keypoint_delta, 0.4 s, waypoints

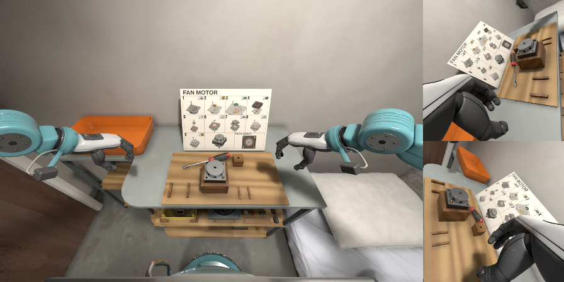R 253 382 268, -3 100 -3, -62 0 79, 44, tips 15 17 124, 24 76 126, 7 77 125. L -287 374 255, 1 100 -1, -64 0 -76, 31, tips 15 -24 124, 24 -70 125, 6 -70 125. Base. Head 0 47. Camera 576, 0 73 68, 100 0 0

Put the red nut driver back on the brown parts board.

R517491486513500503504500508t500500500i500500500m500500500 L500500500503499503497499497t499500500i500500500m500500500 B500500500 E501500
